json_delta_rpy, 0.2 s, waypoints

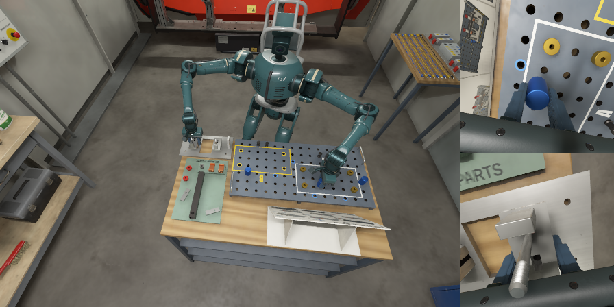R 517 -294 854, 1 0 -100, 38 -93 0, 45. L 483 446 936, 0 1 -100, -93 -38 0, 31. Base. Camera 1129 314 1915, -49 -29 -82, -48 88 -3

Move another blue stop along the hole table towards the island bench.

{"right": {"position": {"x": -0.5, "y": 0.3, "z": 2.0}, "rotation": {"roll": 0.0, "pitch": 0.6, "yaw": -0.6}, "grip": 0.32}, "left": {"position": {"x": 10.9, "y": -100.5, "z": 4.9}, "rotation": {"roll": 0.1, "pitch": -0.2, "yaw": -0.4}, "grip": 0.00}, "base": {"forward": -0.1, "left": 0.4, "turn_left": 0.0}}
